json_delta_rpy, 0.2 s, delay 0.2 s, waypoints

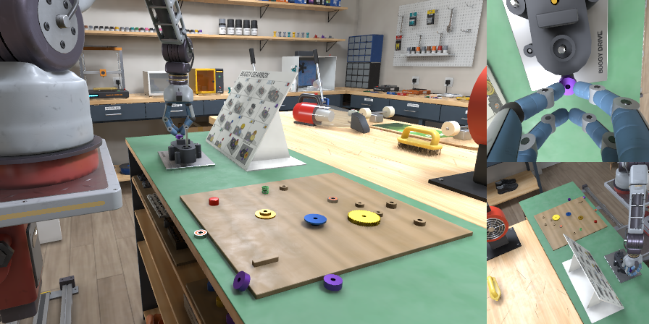R 561 564 79, -1 9 -100, -98 20 3, 9, tips 18 -11 147, 18 14 147, -18 7 147, -18 -6 147. Base. Camera 288 -566 289, 39 88 -27, 91 -41 0

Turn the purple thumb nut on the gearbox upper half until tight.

{"arm": {"position": {"x": 6.7, "y": -3.9, "z": -2.0}, "rotation": {"roll": 0.0, "pitch": 0.0, "yaw": -29.0}, "grip": 0.00, "thumb": {"thumb_x": 1.0, "thumb_y": 16.0, "thumb_z": -7.0}, "index": {"index_x": 0.0, "index_y": -21.0, "index_z": -9.0}, "middle": {"middle_x": 0.0, "middle_y": -19.0, "middle_z": -10.0}, "ring": {"ring_x": 0.0, "ring_y": 19.0, "ring_z": -11.0}}, "base": {"forward": 0.0, "left": -0.1, "turn_left": 0.0}}
